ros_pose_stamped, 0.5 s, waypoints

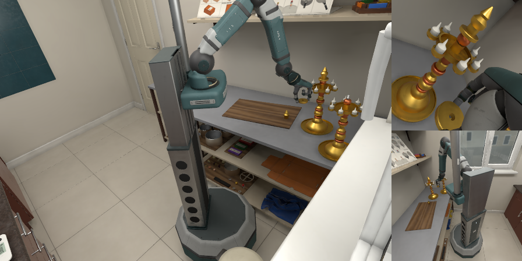R 542 165 247, 3 5 -100, 97 25 4, 27, tips 15 19 124, 15 76 126, 7 44 63. Base. Camera 244 -1036 865, -21 82 -53, 98 15 -15
pose: {position: {x: 0.5421, y: 0.1651, z: 0.2474}, orientation: {x: -0.612, y: -0.790, z: -0.028, w: 0.001}}
gripper: {position: 0.0267}
thumb: {thumb_x: 0.0152, thumb_y: 0.0187, thumb_z: 0.1241}
index: {index_x: 0.0151, index_y: 0.0764, index_z: 0.1256}
middle: {middle_x: 0.0066, middle_y: 0.0444, middle_z: 0.0629}
base: {forward: 0.0000, left: 0.0000, turn_left: 0.000}

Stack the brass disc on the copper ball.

pose: {position: {x: 0.6481, y: 0.0351, z: 0.3466}, orientation: {x: -0.710, y: -0.704, z: -0.028, w: -0.006}}
gripper: {position: 0.0118}
thumb: {thumb_x: 0.0160, thumb_y: 0.0284, thumb_z: 0.1225}
index: {index_x: 0.0158, index_y: 0.0675, index_z: 0.1246}
middle: {middle_x: 0.0066, middle_y: 0.0444, middle_z: 0.0628}
base: {forward: 0.0001, left: 0.0000, turn_left: 0.000}
